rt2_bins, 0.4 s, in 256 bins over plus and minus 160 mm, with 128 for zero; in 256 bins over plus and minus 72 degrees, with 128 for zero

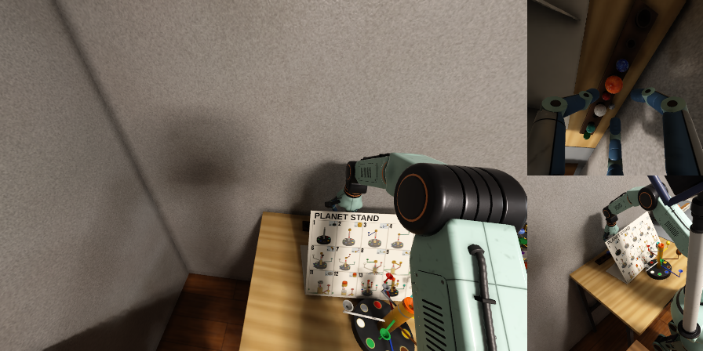R 623 -40 124, 17 -7 -98, 98 -10 18, 52, tips 0 -34 147, 29 17 146, -29 17 146. Base. Camera 58 221 733, 79 10 -61, 12 -99 0

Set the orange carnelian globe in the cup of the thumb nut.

0 132 127 101 128 128 130 161 128 128 128 128 128 128 128 128 128 128 128 128
